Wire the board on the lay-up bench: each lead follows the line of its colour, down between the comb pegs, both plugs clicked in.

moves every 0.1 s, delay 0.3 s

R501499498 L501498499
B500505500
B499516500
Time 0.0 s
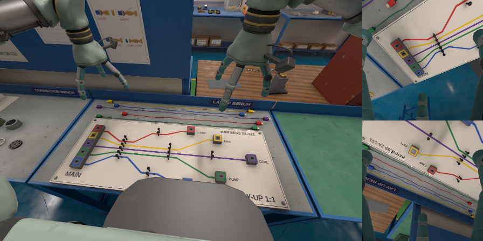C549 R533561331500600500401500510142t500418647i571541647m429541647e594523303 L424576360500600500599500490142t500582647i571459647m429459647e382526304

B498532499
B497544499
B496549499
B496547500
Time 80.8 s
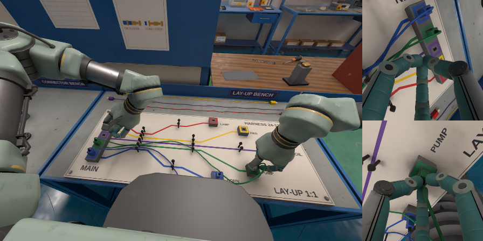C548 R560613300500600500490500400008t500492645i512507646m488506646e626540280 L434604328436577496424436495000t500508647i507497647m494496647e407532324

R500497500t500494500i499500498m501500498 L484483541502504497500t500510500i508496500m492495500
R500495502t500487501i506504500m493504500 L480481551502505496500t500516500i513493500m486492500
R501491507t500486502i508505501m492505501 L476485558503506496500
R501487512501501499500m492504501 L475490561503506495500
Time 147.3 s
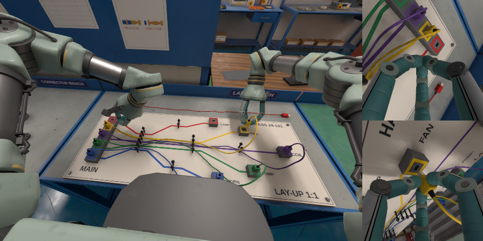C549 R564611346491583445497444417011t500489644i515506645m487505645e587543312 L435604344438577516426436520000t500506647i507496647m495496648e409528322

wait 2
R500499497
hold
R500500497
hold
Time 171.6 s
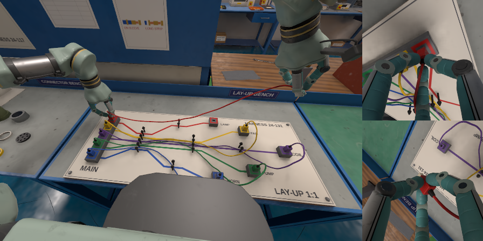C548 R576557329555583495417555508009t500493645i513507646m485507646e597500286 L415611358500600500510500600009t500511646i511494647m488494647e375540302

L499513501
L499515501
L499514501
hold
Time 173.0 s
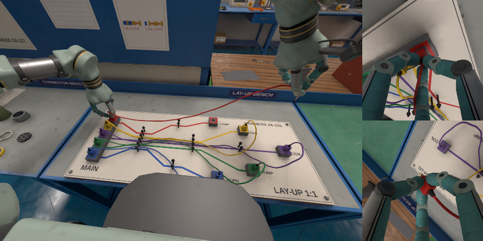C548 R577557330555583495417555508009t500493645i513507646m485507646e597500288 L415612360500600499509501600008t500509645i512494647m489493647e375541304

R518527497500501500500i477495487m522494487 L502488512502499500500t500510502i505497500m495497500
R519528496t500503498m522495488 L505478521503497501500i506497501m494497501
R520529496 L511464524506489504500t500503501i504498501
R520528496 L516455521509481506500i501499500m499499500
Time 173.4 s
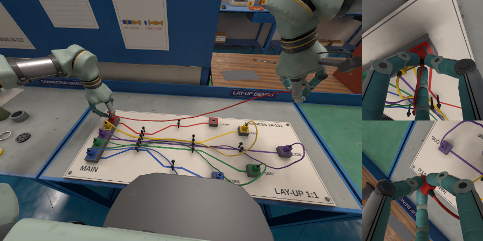C549 R581564329555583494417556508010t500493645i513507646m485507646e602505287 L415612359500600499509501600016t500516646i513492646m486492646e375541302

R517524497t500503499i478495488m521495488 L515462513508482506500
R513519497 Lm501501500
R508511498 L504492500
R503505499m521495489 L500498499501499500500
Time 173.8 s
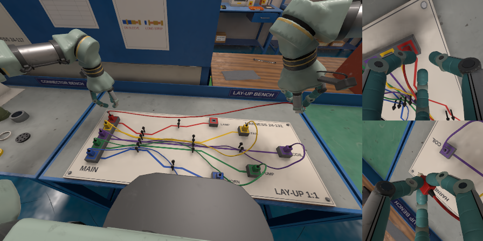C549 R587574328555583494417556508010t500493645i513507646m485507646e607511287 L419600367494600507494493600023t500519647i517491647m483490647e380534306

hold
hold
hold
hold
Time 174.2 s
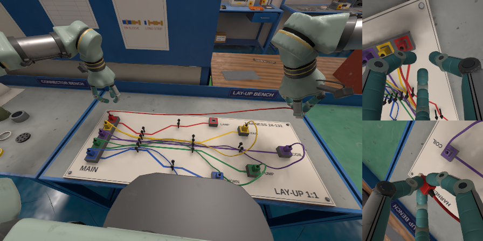C549 R589577328555583494417556508010t500493645i513507646m485507646e609513286 L420598368493599508490491599022t500519647i516490646m484491647e381533307

hold
hold
L500498499
hold
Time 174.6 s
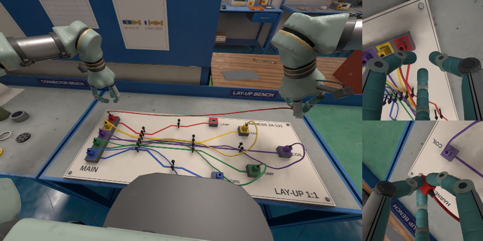C549 R589577328555583494417556508010t500493645i513507646m485507646e609513287 L420598368493599508490491599022t500519647i516490646m484491647e381534306

R501499499500500499500 L504498497502497501500t500494500i496502500m505503500
L512497494504491503500
R502499499 L523496489508483506500t500494500i496502500m505503500
R502499498500499500500 L533495485511475509500t500494500i496503500m505503500
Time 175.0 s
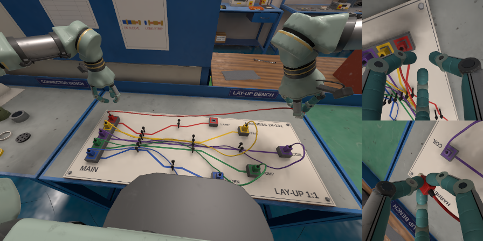C549 R589577328555583494417556508010t500493645i513507646m485507646e609513287 L420598368493599508490491599020t500518647i516491646m485491647e381533306

R503499498 L540494483513470510500t500494500i496503500m505503500
R504499498 L542494482514468510500t500494500i496503500m505503500
L543494482514467510500t500494500i495502500m505503500
R503499499 L542494482515467511500i495502500m504503500
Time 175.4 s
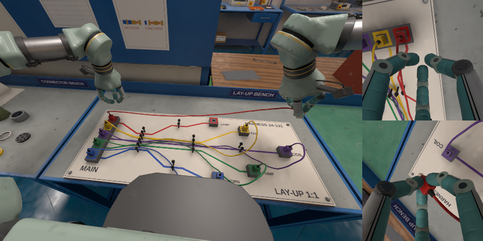C549 R589577328556583494418556508010t500493645i513507646m485507646e609513286 L428597364482597516468479593006t500510647i511494647m491495647e385531310

R503499499 L542494482515467511500t500497499i495503500m504502499
L542494482515467511500t500495498i496503498m506504497
R503499498 L542494482515467510500t500495497i496503497
L542495482514467510500
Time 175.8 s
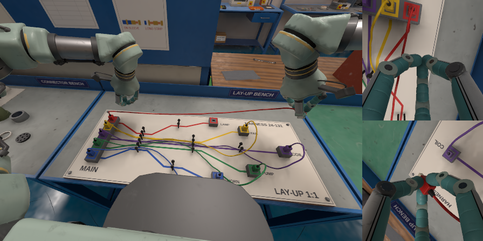C549 R590577328556583494418556508010t500493645i513507646m485507646e609513286 L441595359463591521441460570000t500507648i508495648m493496649e400527318

R502498498 L540497483513468510500i496503497m506504496
R502498498 L537500485511471510500t500494497i494503497m507505496
L530508488507477508500m507505496
L520518492501486506500
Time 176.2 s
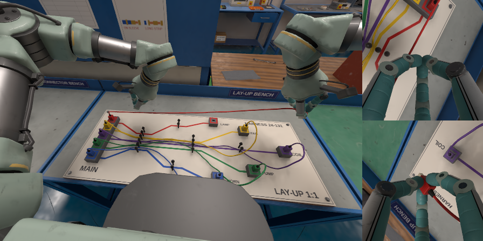C549 R591577328556583494418556508010t500493645i513507646m485507646e610513285 L454593353445582518427443537000t500506648i507496647m494496648e421525325

R499499499 L510527493494493504500
R497499499 L503531491490498503500t500495497m507504496
R495498500 L500531486488501503500t500493497m507505496
R492498500 L499529480487503503500t500489495i489507493m513508492
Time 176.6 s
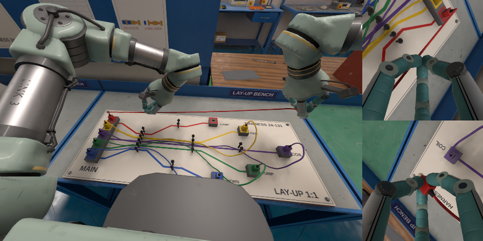C549 R591577328556583494418556508010t500493645i513507646m485507646e609513285 L462598350436576509426436520000t500506647i507496647m494496648e436528329

R490498500 L498528476487504503500t500484492i483510489m519511487
R487499500 L497528476488503502500t500484491i483510488m519512486
R484499500 L497528480491503501500
R482499500 L498529486
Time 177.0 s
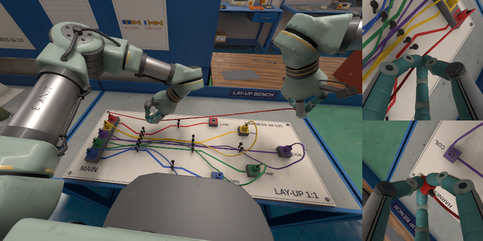C549 R590577328556583494418556508010t500493645i513507646m485507646e609513286 L463608344433574499429436530000t500505647i506496647m495496648e439536331

R484498502 L501527493505499499500
R487496506 L503522497516496497500
R491493514 L505514501525491496500
R495490522 L506507506528485496500e503507501
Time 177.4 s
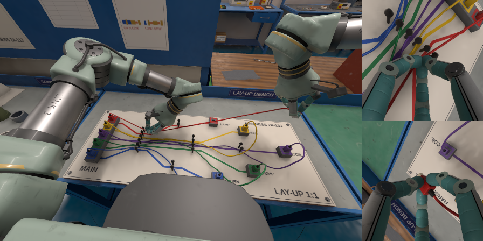C549 R585577329556583494418556508010t500493645i513507646m485507646e606513289 L462618339432573496431438536000t500505647i506496646m495496647e439544332

R497488529 L508501511529480497500
R497487533 L510499515528477498500
R494487533 L512499517526478498500
R489487532 L515499520522480499500e522501499
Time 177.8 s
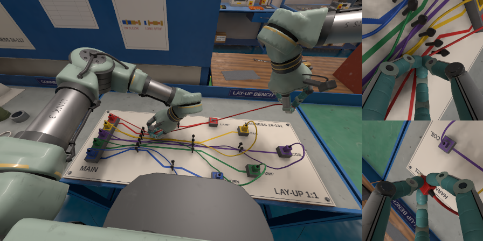C549 R582575335556583494418556508010t500493645i513507646m485507646e601512292 L464622341434575508425434507000t500505647i506496646m495496647e440548332

R489491528 L518499520517485500500
R493501521 L521500518513490501500
R502514513 L521500513508495501500
R511529505 L520501507
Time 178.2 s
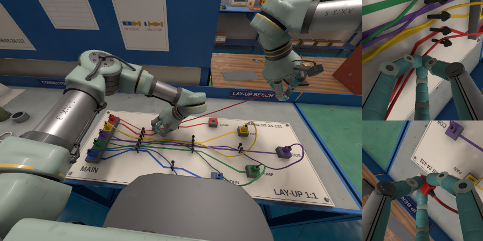C549 R580571346556583494418556508010t500493645i513507646m485507646e593510297 L469622348433573512427438472000t500505647i506496646m495496647e446547332

R517542501 L516502503m518512487
R520549499 L512502500
R517551500 L507501500500501499500
R512550502 L504500499499501499500
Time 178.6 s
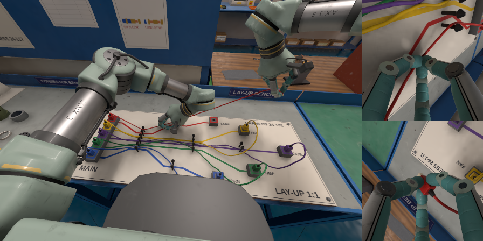C549 R582578350556583494418556508010t500493645i513507646m485507646e594515300 L475622351431571514429439464000t500505647i506496646m495496647e454548331

R504547506 L502499500497501499500
R496542510 L501499500494500499500
R490534512 L501499500492500498500
R488526511 L500499500493500498500
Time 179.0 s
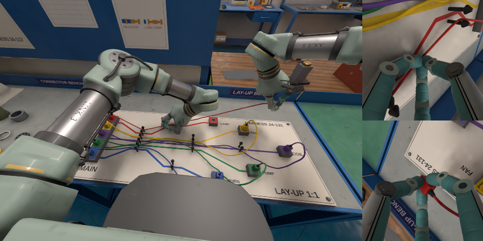C549 R587595350556583494418556508010t500493645i513507646m485507646e598526302 L477622351432572514429439466000t500505647i506496646m495496648e455548331

R490516508 L499499500495500499500
R494508503
R497502500
L499499498
